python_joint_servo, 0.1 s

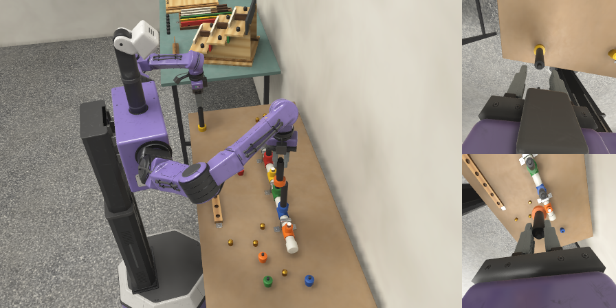R joints 150 56 48 99 81 119 -76, 471 -318 1150, 0 0 -100, 93 -37 0, 23. L joints 142 106 47 142 -44 -131 81, 315 341 976, 0 0 -100, -13 -99 0, 48. Torso joints 746. Base. Camera 93 -1251 2146, 16 71 -69, 97 -26 -4
right.servo_j([2.612, 0.978, 0.830, 1.724, 1.407, 2.068, -1.320])
right.gripper.move(0.023)
left.servo_j([2.471, 1.845, 0.819, 2.476, -0.772, -2.289, 1.417])
left.gripper.move(0.048)
torso.move(0.746)
base.move(0.000, 0.000, 0.000)

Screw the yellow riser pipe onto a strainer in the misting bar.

right.servo_j([2.643, 0.995, 0.754, 1.618, 1.368, 2.103, -1.591])
right.gripper.move(0.000)
left.servo_j([2.471, 1.842, 0.818, 2.475, -0.772, -2.288, 1.418])
